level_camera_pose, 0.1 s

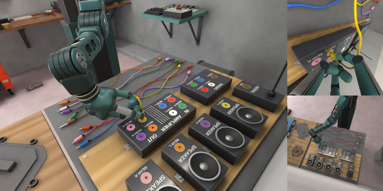R -43 355 368, 79 60 16, 59 -80 10, 21, tips 0 29 104, 11 6 150, -12 7 151. Base. Camera 436, -5 61 79, 100 8 0
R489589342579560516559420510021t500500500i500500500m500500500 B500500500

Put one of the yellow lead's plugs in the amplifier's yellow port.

R489590342578560516559420510006i486492491m516491489
